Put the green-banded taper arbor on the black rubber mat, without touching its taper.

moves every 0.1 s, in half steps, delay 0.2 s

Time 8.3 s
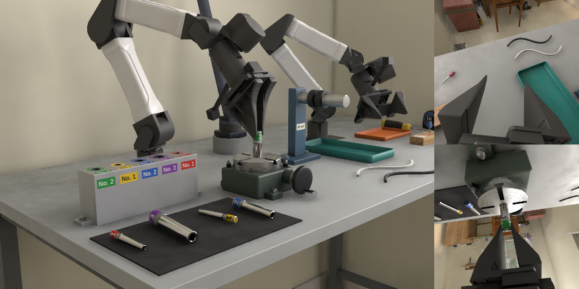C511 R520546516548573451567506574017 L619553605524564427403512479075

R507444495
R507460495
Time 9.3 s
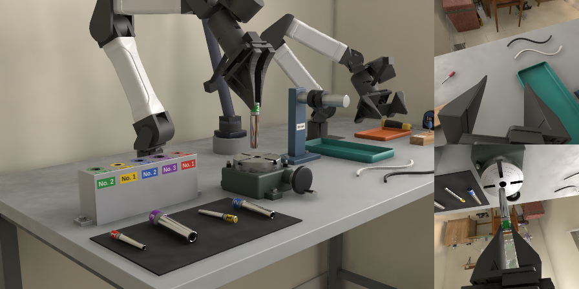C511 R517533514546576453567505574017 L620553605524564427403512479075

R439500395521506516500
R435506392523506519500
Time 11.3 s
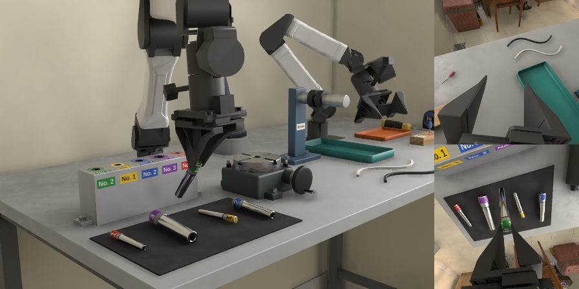C511 R489553465502600498573500568017 L620553605524564427403512479075

R522536472503496505500
R524534472501496504500
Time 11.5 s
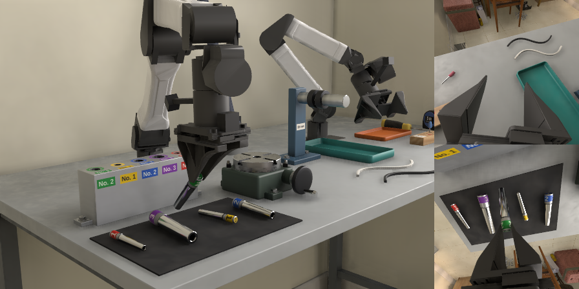C511 R489558463499600501572501570017 L619553605524564427403512479075

R523536476501498504506
R521548476502500502500
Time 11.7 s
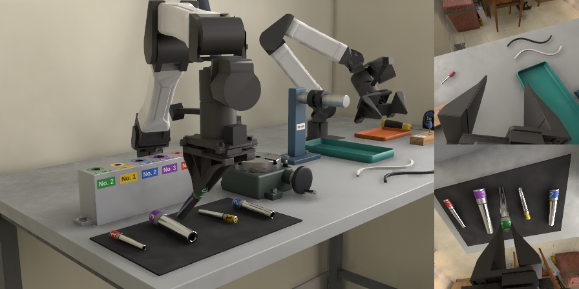C511 R491562460497600502571501570018 L620553605524564427403512479075

R519556477504500503500
R512558482503500505500
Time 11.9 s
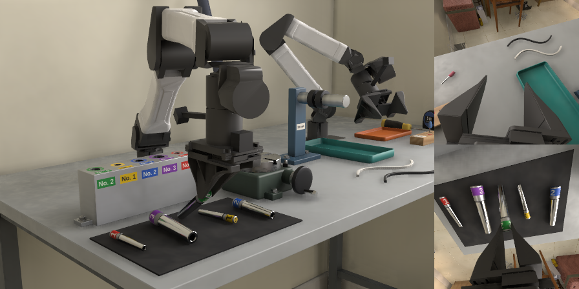C511 R493564459496600502571501571017 L619553605524564427403512479075

R509558487505500505500
R503550494
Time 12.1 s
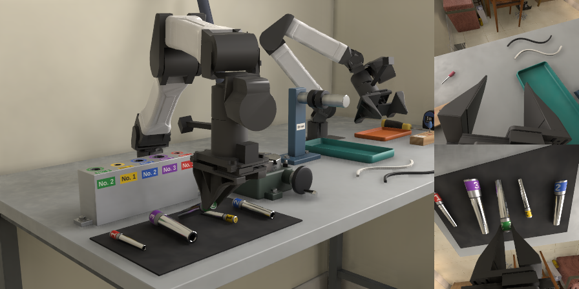C511 R495568457495600503571501571018 L620553605524564427403512479075

R500542498
R498534502
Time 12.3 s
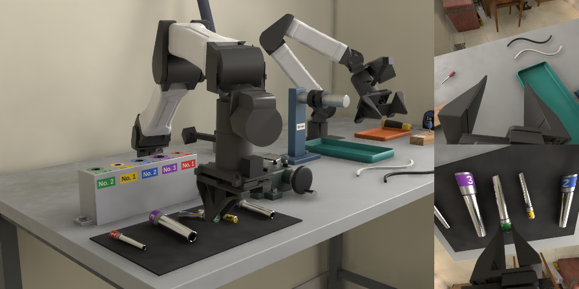C511 R496573456494600504571501571017 L619553605524564427403512479075

R497530504
R495528505
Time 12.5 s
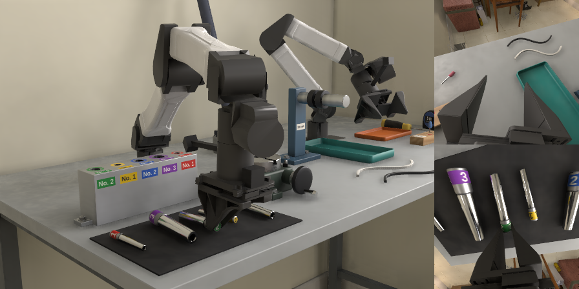C511 R496576455495600504571501571018 L620553605524564427403512479075

hold
hold
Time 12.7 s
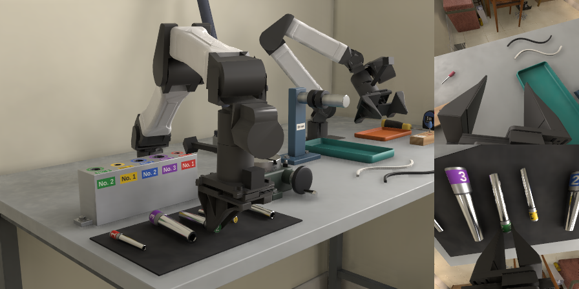C511 R496576455495600503571501571018 L620553605524564427403512479075

R498528508505500505516
hold
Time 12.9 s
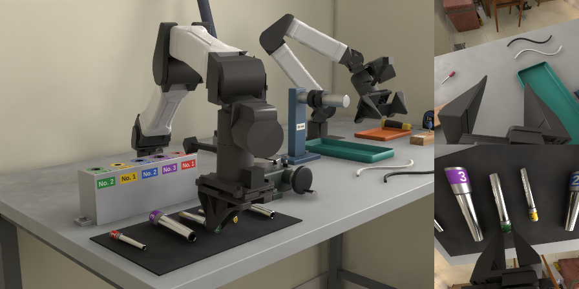C511 R496576455495600503571501571017 L620553605524564427403512479075

hold
hold
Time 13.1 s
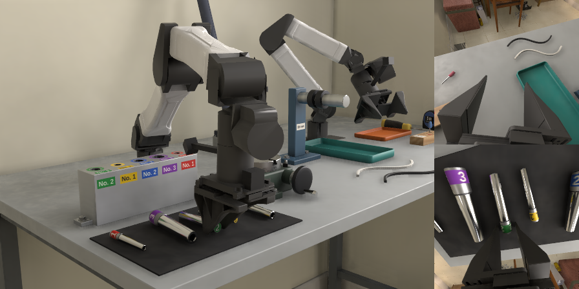C511 R496577455494600504571502571033 L620553605524564427403512479075

R497518504504500503500
R499496504498500498500
R504472503493500493511
R506448501485502485500
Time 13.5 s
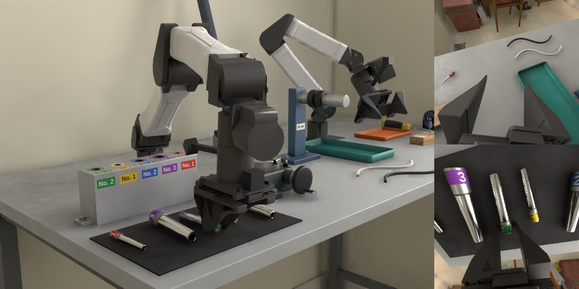C511 R495577455494600504571501570033 L620553605524564427403512479075

R507428493478504477500
R504416489472504474500
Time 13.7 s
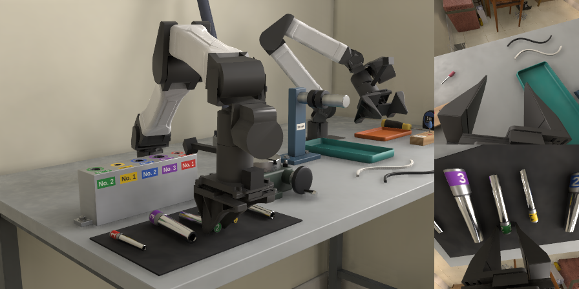C511 R495576456496600503571501570042 L620553605524564427403512479075

R505416487472506474500
R504424489474506475500
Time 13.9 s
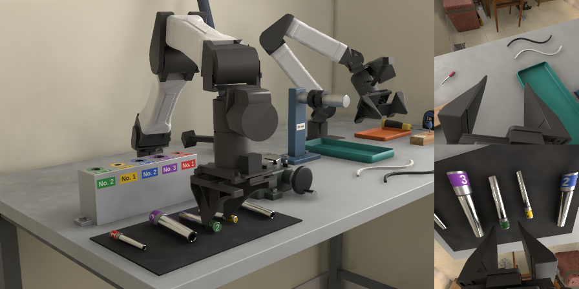C511 R496570456502600497572501570044 L620553605524564427403512479075

R506434491476504475500
R505446495480504478500
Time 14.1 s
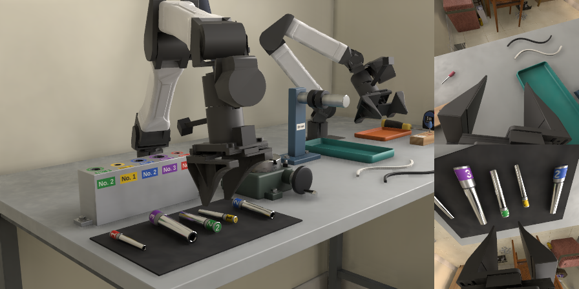C511 R497562454510599487573501568044 L620553605524564427403512479075

R505458495483504482500
R503472496
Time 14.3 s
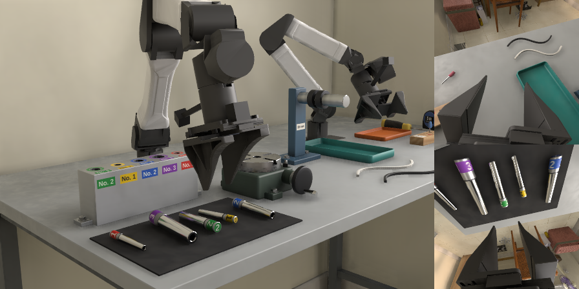C511 R497556453518596479574501567044 L619553605524564427403512479075

hold
R500494500498500498500
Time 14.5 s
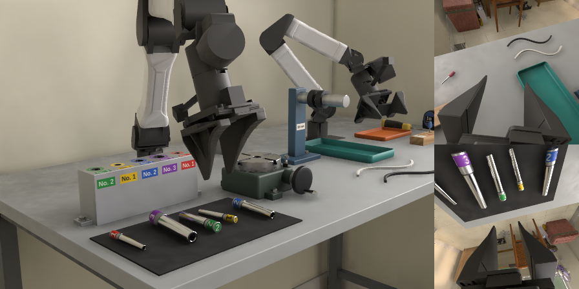C511 R498552452523594474575500566044 L619553605524564427403512479075

hold
hold
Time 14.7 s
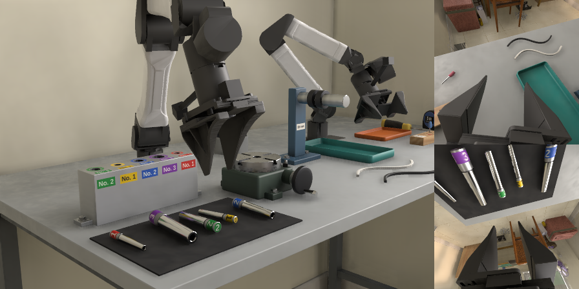C511 R498551452524593472575500566044 L620553605524564427403512479075

hold
hold
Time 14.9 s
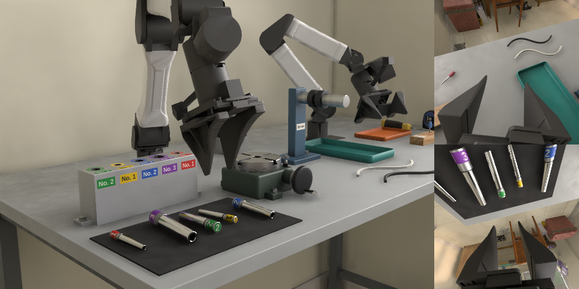C511 R498551452525593472575500566044 L620553605524564427403512479075

hold
hold
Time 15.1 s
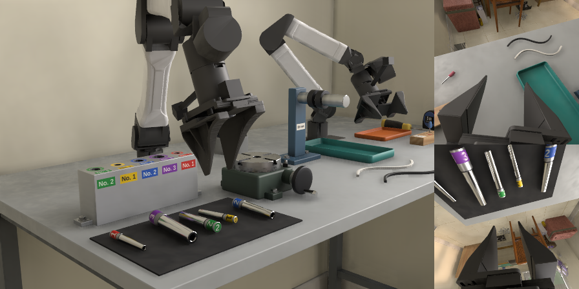C511 R498551452524593472575500566044 L620553605524564427403512479075

hold
hold
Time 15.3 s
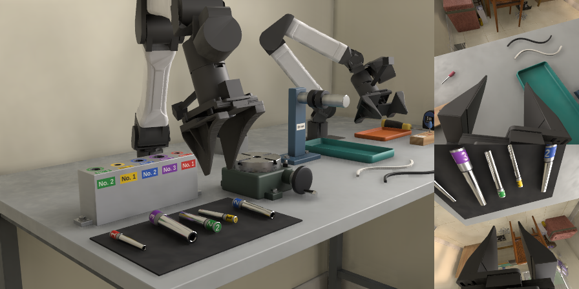C511 R498551452524593472575500566044 L620553605524564427403512479075

done
